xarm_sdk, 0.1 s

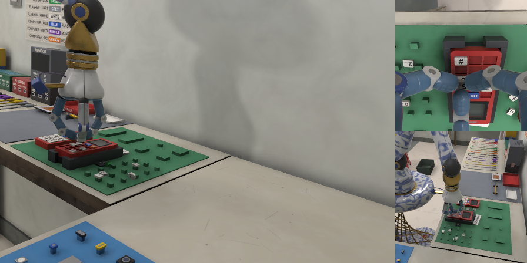R 378 -166 906, 0 -1 -100, 58 82 -1, 9, tips 0 -12 133, 11 6 132, -11 6 133. Base. Camera -83 -678 1122, 86 45 -24, 49 -86 13
arm.set_servo_cartesian([378.3, -165.6, 906.5, -179.4, 0.2, 144.8])
arm.set_gripper_position(54)
arm.move_thumb(0.0, -12.1, 132.5)
arm.move_index(11.3, 6.5, 132.5)
arm.move_middle(-10.7, 6.3, 132.8)
base.move(0.0, 0.0, 0.0)

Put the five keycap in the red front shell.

arm.set_servo_cartesian([386.7, -152.5, 901.1, -179.5, 0.1, 144.8])
arm.set_gripper_position(0)
arm.move_thumb(0.0, -3.7, 126.4)
arm.move_index(-0.2, -0.5, 123.2)
arm.move_middle(1.7, -0.7, 123.5)
base.move(0.0, 0.1, 0.0)
